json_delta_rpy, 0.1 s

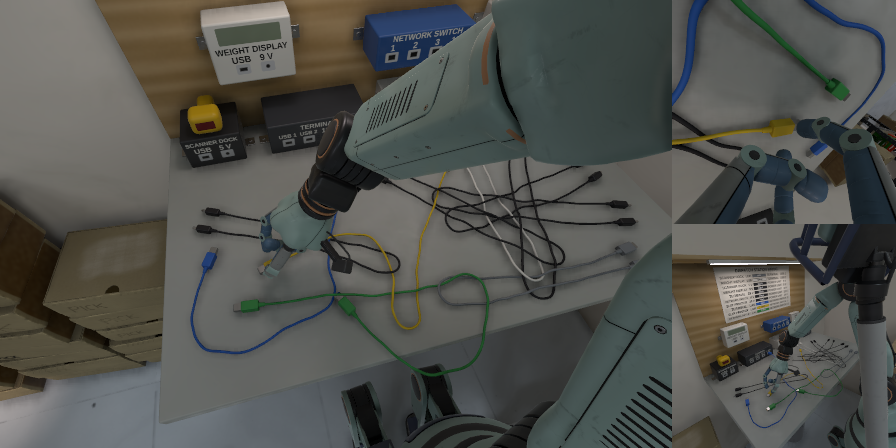R 336 222 881, 3 50 -86, 3 86 50, 34, tips 0 28 102, 20 11 146, -20 11 146. Base. Head -15 56. Camera 56 192 1371, 54 -14 -83, -26 -97 0

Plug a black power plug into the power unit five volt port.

{"arm": {"position": {"x": 9.7, "y": -17.3, "z": 7.6}, "rotation": {"roll": -0.7, "pitch": 0.4, "yaw": -2.9}}}
